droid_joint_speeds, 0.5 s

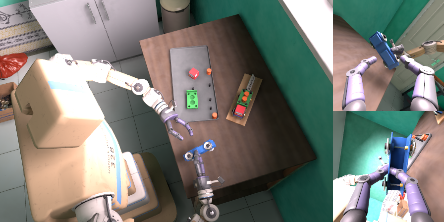R joints 42 30 -108 54 59 53 -115, 402 -95 114, 21 96 17, 35 8 -93, 0, tips 0 -6 145, 0 7 146. L joints 23 29 -53 88 -22 21 157, 390 -4 121, 29 -96 -4, -74 -25 63, 56, tips 0 36 146, 0 -36 147. Torso joints 538. Base. Camera 222 -399 1257, 11 42 -90, 93 -37 -6

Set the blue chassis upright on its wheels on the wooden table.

[-0.08, -0.01, 0.18, -0.09, 0.10, 0.22, -0.03, 1.00, 0.000, 0.000, 0.000, 0.000, 0.000, 0.000, -0.42, -0.42, 0.21, -0.15, 0.30, 0.07, 0.21, 0.56, 0.000, 0.000, 0.000, 0.000, 0.000, 0.000, 0.000, 0.000, 0.000, 0.000]
